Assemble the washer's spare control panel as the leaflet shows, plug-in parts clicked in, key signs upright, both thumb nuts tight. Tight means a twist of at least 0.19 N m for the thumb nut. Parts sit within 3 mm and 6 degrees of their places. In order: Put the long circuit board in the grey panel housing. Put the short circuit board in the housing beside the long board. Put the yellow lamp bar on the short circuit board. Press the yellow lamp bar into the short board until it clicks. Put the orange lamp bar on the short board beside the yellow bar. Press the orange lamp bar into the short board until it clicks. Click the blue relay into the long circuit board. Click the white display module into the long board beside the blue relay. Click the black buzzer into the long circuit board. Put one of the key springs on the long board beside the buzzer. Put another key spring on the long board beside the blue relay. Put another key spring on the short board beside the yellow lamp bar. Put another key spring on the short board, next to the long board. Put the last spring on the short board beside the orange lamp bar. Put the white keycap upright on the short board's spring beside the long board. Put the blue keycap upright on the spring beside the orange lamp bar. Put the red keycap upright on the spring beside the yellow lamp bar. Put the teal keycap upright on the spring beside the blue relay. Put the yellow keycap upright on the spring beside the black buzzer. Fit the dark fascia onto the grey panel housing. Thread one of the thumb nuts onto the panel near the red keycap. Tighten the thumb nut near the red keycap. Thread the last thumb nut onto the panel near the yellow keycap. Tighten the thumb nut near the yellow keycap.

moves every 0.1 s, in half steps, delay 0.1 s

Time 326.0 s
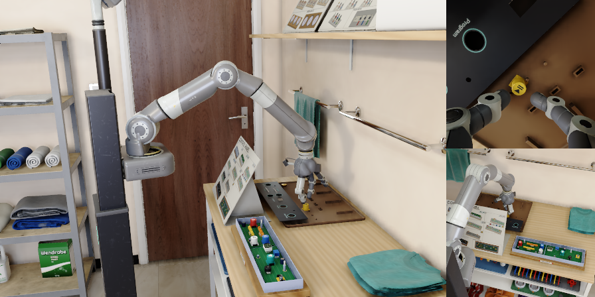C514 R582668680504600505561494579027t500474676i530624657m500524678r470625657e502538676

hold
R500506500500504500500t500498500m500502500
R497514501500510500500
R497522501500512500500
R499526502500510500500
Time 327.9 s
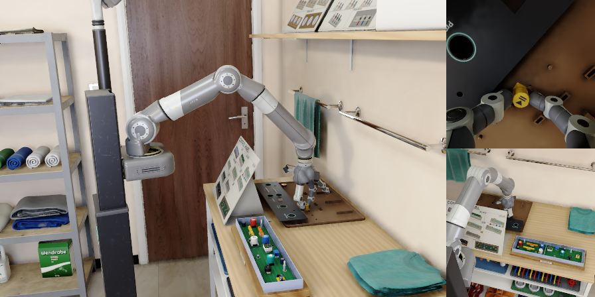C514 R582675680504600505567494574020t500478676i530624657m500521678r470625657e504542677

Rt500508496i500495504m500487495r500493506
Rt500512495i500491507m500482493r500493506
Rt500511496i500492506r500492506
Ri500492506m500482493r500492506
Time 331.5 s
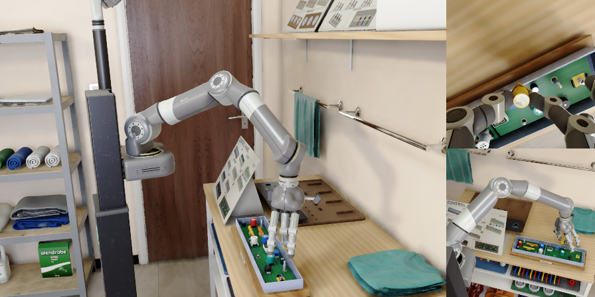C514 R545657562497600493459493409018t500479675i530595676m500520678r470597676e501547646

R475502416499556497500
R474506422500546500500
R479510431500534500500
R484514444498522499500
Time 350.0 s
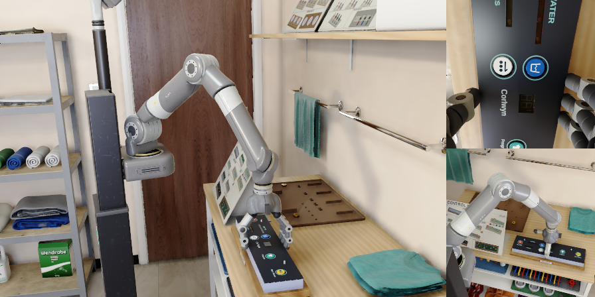C514 R529667581501600500599499515109t500434676i530566678m500566678r470566678e481528633

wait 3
R500504500t500510501i500498501m500495501r500498501
Rt500500503i500514500m500503502r500512500
Rt500486503i500533495m500512502r500531496
Rt500476500i500546485m500515501r500551481
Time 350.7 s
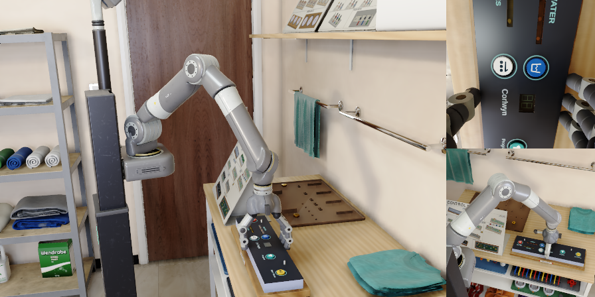C514 R529668581501600500599499514113t500433678i530574679m500569679r470573679e481528633

Rt500480499i500539482m500518499r500536485
Rt500489498i500523486m500512498r500521488
Rt500494498i500510493m500507499r500509493
Rt500496498i500505496m500503499r500508493
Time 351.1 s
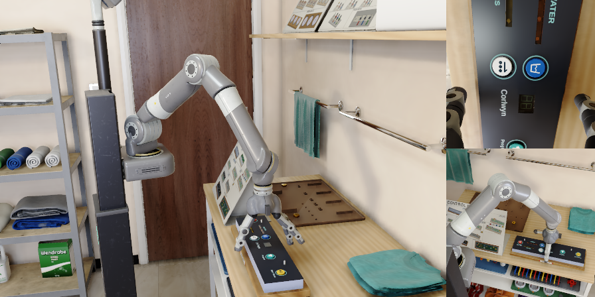C514 R529668581501600500599499515152t500411678i530619661m500589679r470618663e481529633

Ri500504497r500506495
R499494502t500506499i500504497m500491500
R499482502t500511499m500488500
R501466503t500511499m500489499
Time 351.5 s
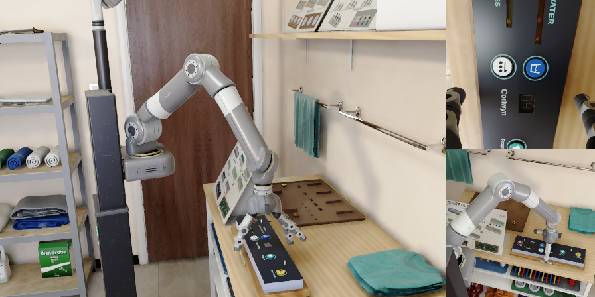C514 R529667581501600500599499515149t500413677i530624657m500585679r470625657e481528633

R504450506t500509499m500490499
R514454528500496500500t500508500m500489500
R530476564500492500500t500507500m500488500
R543496590500490500500t500507500m500487500
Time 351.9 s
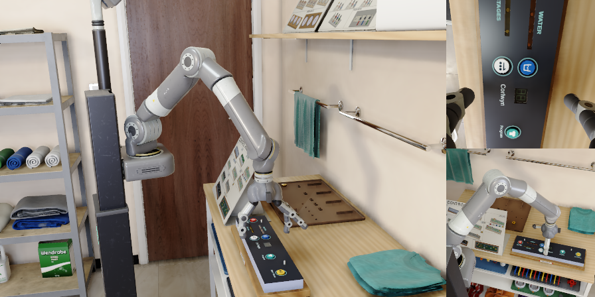C514 R530658584501600499599499516125t500423676i530625657m500572678r470625657e478523637

R547504594500488500500t500507500m500488500e521494549
R546504591500488500500t500507500m500488500e522496548
R545502593503488499500t500508500m500488500e518496543
R545502595503486499500t500509500m500488497e516498542
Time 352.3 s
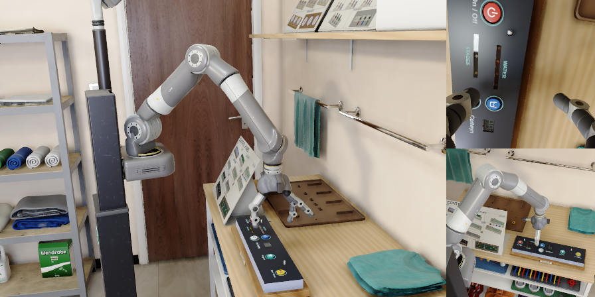C514 R541658607502600500597498525100t500432676i530625657m500555678r470625657e482521647

R544502592500486500500t500509500m500488492e514500542
R545500593500488500500t500510500m500487485e514502542
R545500593501488498500t500510500m500488486e516504542
R545508593501488498500t500510500m500489491
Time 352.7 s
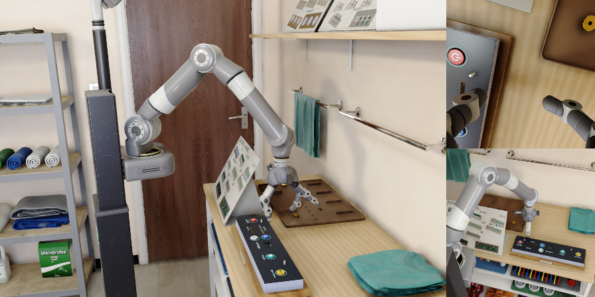C514 R552659628502600500594498535072t500442676i530625657m500537666r470625657e486521657

R544516591501488498500t500510496m500490496
R542524585501488498500t500511490m500494499
R538530576501488498500t500512485m500494499
R533530568501492498500t500512485m500496500
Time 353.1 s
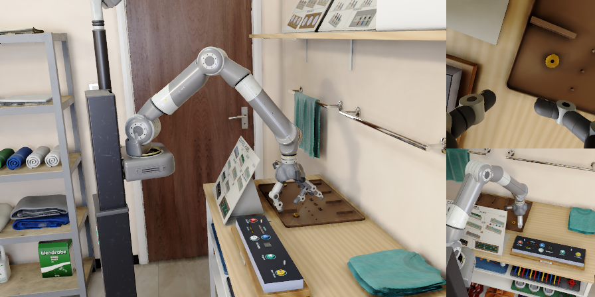C514 R561663647503600501590497543047t500456670i530625657m500527660r470625657e491524666

R527530556500494500500t500510490
R521526545t500508496
R516522533t500506499
R511518520t500505501
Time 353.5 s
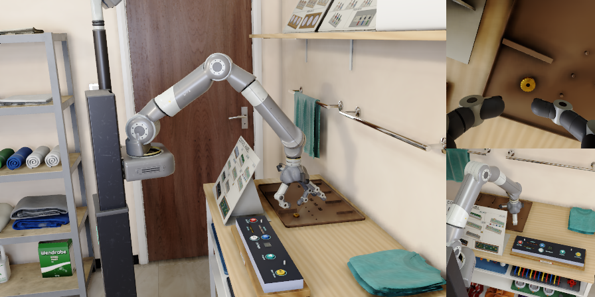C514 R567669659502600501588497547031t500469657i530625657m500523660r470625657e496530672

R508512512t500503501
R503506508t500504499i500498502m500496498r500498502
R502504505t500503500i500500501m500499500r500500501
R501502503t500502499i500498501m500496498r500499501
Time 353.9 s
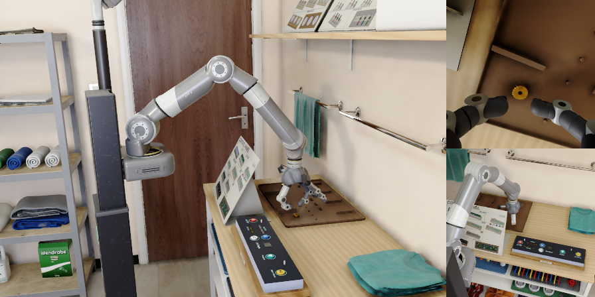C514 R568672662503600501588497547025t500473657i530624657m500522659r470624657e498532674

Rt500501501i500500499m500502501r500500499
R500500500i500501499r500501499
Rr500504496
hold
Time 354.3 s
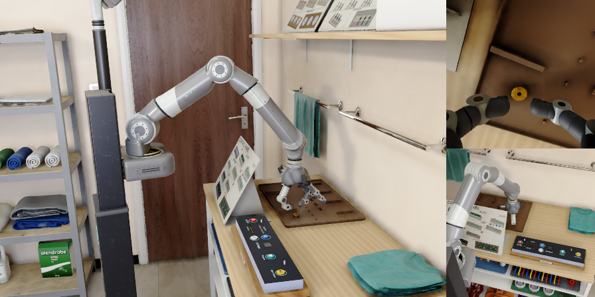C514 R568672662503600501588497547025t500474658i530621660m500522660r470621660e498532674

R500500500i500504496
Ri500503497r500503498
hold
Ri500504496
R501506498
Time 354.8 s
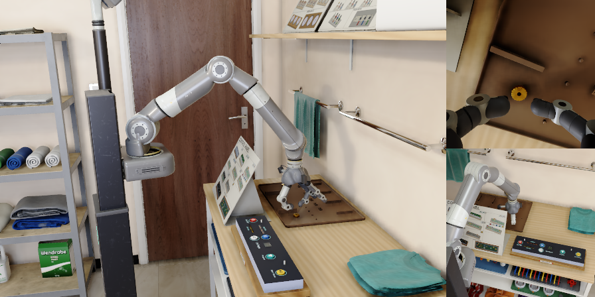C514 R568672662503600501588497547025t500475658i530622659m500523660r470623658e498532674

R502520495
R502530495
R502532496
R500526500
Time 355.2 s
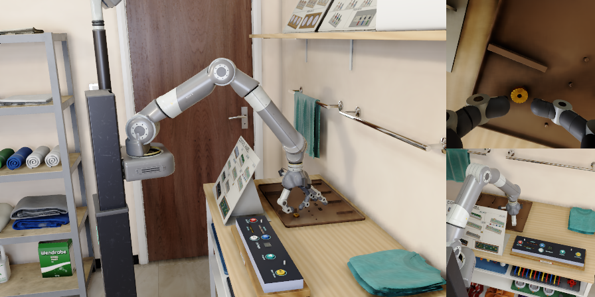C514 R569676661503600501588497547025t500475658i530622659m500523660r470624657e500535673

R500516500
R500508500
hold
hold
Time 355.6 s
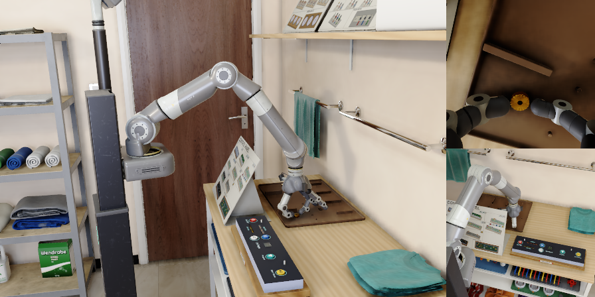C514 R569680661503600501588497547025t500475658i530622659m500523660r470624657e501538673

Rt500505500i500502498m500496500
Rm500495500
Rt500505500m500495500
Rt500504500i500503497m500495500
Rt500500498i500503497m500497498r500499501
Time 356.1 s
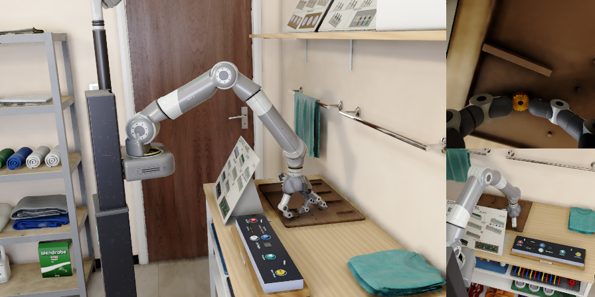C514 R569680661503600501588497547018t500478659i530621660m500520660r470624657e501538673

Rt500501498i500501499m500495497r500495504
Ri500499500r500493506
Rt500504499i500499501m500494498r500493506
Ri500499501r500493505
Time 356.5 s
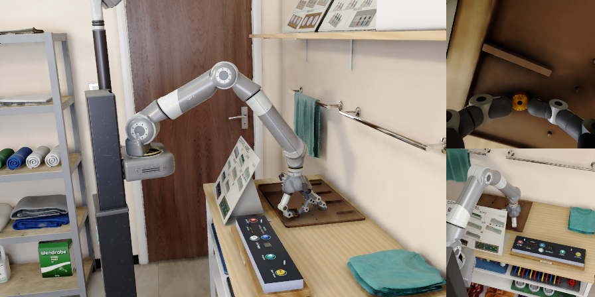C514 R569680661503600501588497547017t500478658i530619662m500518660r470620660e501538673

Rt500505498i500499500m500493497r500492506
Ri500498502m500492496r500492505
R500498500t500506497i500497502m500491496r500492505
R499486502i500493505m500490495r500493504
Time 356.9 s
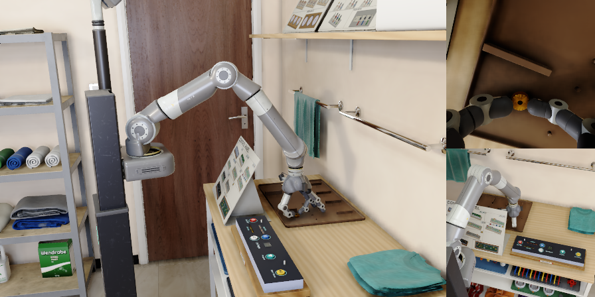C514 R569680661503600501588497547017t500478658i530616665m500518660r470611667e501538673

R498468499m500489495r500493504
R499440493500496500500t500507496i500493504r500493504
R498420479500490500500t500508496i500494503m500488494r500493504
R493422444502478501500i500494504r500494503
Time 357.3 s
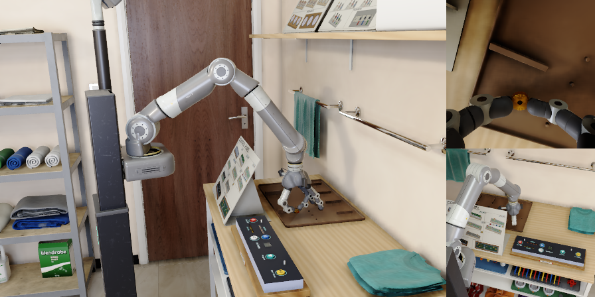C514 R569672661503600501588497548017t500478658i530608670m500518660r470602672e498533673

R486436410502464501500i500492504r500495502
R476446393502454501500
R462454395500450500500
R434464417499448502500i500496502r500499501
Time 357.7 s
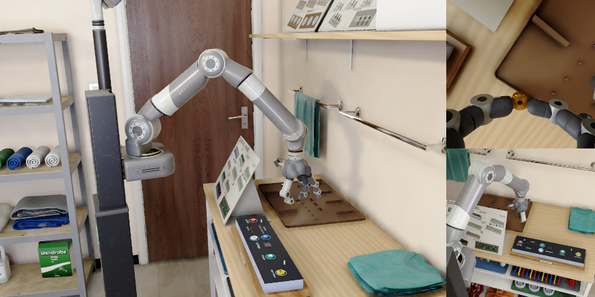C514 R566657644503600503573496569016t500478658i530599674m500518660r470596675e490524661

R407476443499448502500
R397490466500452500500
R400500483500462500500
R418508487499474502500
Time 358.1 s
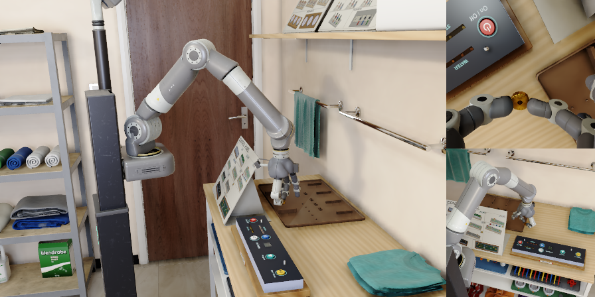C514 R547652630502600503540496591016t500478658i530595676m500518660r470595676e477515651

R438514483499484502500
R460516482501492503500
R475514482
R486512487
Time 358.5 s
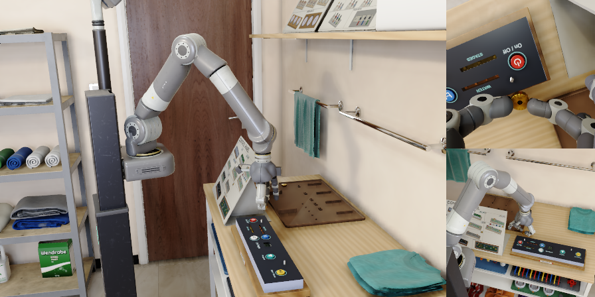C514 R533654626501600503526496596016t500478658i530595676m500518660r470595676e471511647

R493508492
hold
R498500499
hold
